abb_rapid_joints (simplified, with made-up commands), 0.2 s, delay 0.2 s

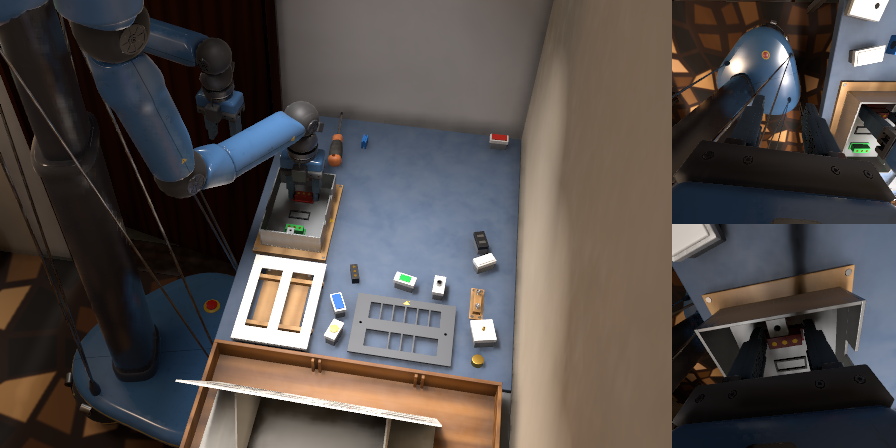R joints -41 5 80 0 -85 146, 364 32 852, 0 0 -100, 97 -26 0, 48. L joints -35 -36 130 0 -94 -80, 191 138 947, 0 0 -100, 91 -42 0, 48. Torso joints 833. Base. Camera 326 -1262 2214, 6 66 -75, 100 -9 0
T_ROB_R: MoveAbsJ [-41.2,4.5,79.9,-0.2,-84.6,146.0], v10, fine, tool0;
T_ROB_R: g_MoveTo 47.8;
T_ROB_L: MoveAbsJ [-35.3,-36.2,129.9,-0.2,-93.7,-79.9], v10, fine, tool0;
T_ROB_L: g_MoveTo 47.8;
Set_torso [832.9];
Set_base [0.0,0.0,0.0];

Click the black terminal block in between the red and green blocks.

T_ROB_R: MoveAbsJ [-40.1,2.8,88.9,-0.2,-91.8,144.4], v200, fine, tool0;
T_ROB_L: MoveAbsJ [-35.5,-36.2,129.9,-0.2,-93.7,-79.7], v10, fine, tool0;
Set_base [0.1,0.0,0.0];
